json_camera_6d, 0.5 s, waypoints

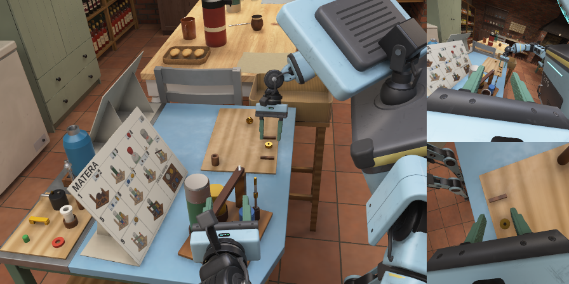R 208 -19 1472, -3 99 17, -96 -8 25, 52. L 26 117 753, 6 -51 86, 99 -7 -11, 57. Base. Camera 909, -8 -82 -57
{"right": {"position": [0.208, -0.019, 1.472], "rotation": [-0.260, 0.152, -0.954, -0.965, -0.077, 0.251], "gripper": 0.052}, "left": {"position": [0.026, 0.117, 0.753], "rotation": [-0.117, -0.857, -0.502, 0.991, -0.072, -0.109], "gripper": 0.057}, "base": [0.000, 0.000, 0.000]}

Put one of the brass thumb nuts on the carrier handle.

{"right": {"position": [0.209, -0.040, 1.505], "rotation": [-0.256, 0.157, -0.954, -0.966, -0.076, 0.247], "gripper": 0.055}, "left": {"position": [0.026, 0.117, 0.753], "rotation": [-0.115, -0.860, -0.498, 0.991, -0.066, -0.116], "gripper": 0.057}, "base": [0.000, 0.000, 0.000]}
